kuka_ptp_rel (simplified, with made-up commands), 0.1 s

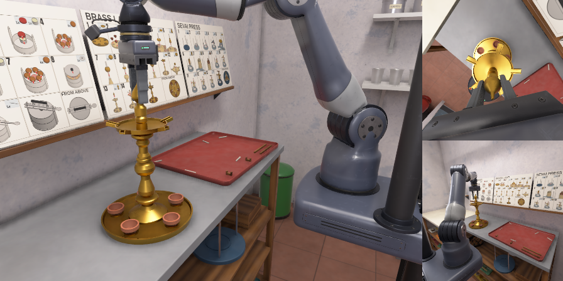R joints -40 40 44 0 96 155, 483 351 315, 0 0 -100, 90 -44 0, 35. Torso joints 479. Base. Camera 1 829 427, 49 -81 -31, -85 -52 0

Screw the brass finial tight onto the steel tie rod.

PTP_REL {A1 -0.04, A2 -0.28, A3 0.46, A4 -0.11, A5 -0.59, A6 1.36}
GRIP(7.7)
